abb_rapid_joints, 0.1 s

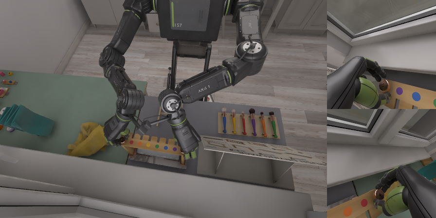R joints 68 18 -56 71 22 -104 81, 635 -193 218, 0 0 -100, 65 -76 0, 19, tips 15 30 125, 24 63 126, 6 65 125, -10 42 56, -22 42 51. L joints 91 5 -97 61 57 -90 100, 630 56 217, 0 0 -100, -73 -68 0, 33, tips 15 -23 125, 24 -71 126, 6 -71 126, -10 -40 66, -22 -38 59. Torso joints 434. Base. Camera 819 71 871, -46 -17 -87, -20 98 -8
T_ROB_R: MoveAbsJ [68.4,17.8,-55.6,70.8,21.9,-104.3,80.8], vmax, fine, tool0;
T_ROB_R: g_MoveTo 19.2;
T_ROB_R: Set_thumb [14.9,29.6,124.5];
T_ROB_R: Set_index [23.9,62.9,125.8];
T_ROB_R: Set_middle [6.1,64.6,125.4];
T_ROB_R: Set_ring [-10.2,41.6,56.3];
T_ROB_R: Set_little [-21.6,41.5,51.4];
T_ROB_L: MoveAbsJ [90.5,4.9,-97.0,60.8,57.2,-90.2,100.4], vmax, fine, tool0;
T_ROB_L: g_MoveTo 33.2;
T_ROB_L: Set_thumb [15.2,-22.9,124.6];
T_ROB_L: Set_index [24.2,-71.3,125.7];
T_ROB_L: Set_middle [5.9,-70.9,125.6];
T_ROB_L: Set_ring [-9.9,-40.1,65.8];
T_ROB_L: Set_little [-21.6,-38.5,59.0];
Set_torso [433.9];
Set_base [0.0,0.0,0.0];

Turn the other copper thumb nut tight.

T_ROB_R: MoveAbsJ [70.2,11.8,-54.5,61.2,17.9,-110.7,91.3], vmax, fine, tool0;
T_ROB_R: g_MoveTo 4.2;
T_ROB_R: Set_thumb [17.9,43.9,120.5];
T_ROB_R: Set_index [22.3,54.8,123.6];
T_ROB_R: Set_middle [6.0,58.0,123.1];
T_ROB_R: Set_ring [-10.3,42.7,55.6];
T_ROB_R: Set_little [-21.2,41.5,51.3];
T_ROB_L: MoveAbsJ [90.2,2.4,-96.7,56.8,57.5,-93.6,103.6], vmax, fine, tool0;
T_ROB_L: g_MoveTo 33.3;
T_ROB_L: Set_thumb [15.1,-23.0,124.6];
T_ROB_L: Set_index [24.2,-72.0,125.8];
T_ROB_L: Set_middle [5.8,-71.5,125.7];
T_ROB_L: Set_ring [-10.0,-40.6,64.9];
T_ROB_L: Set_little [-21.3,-38.5,59.1];
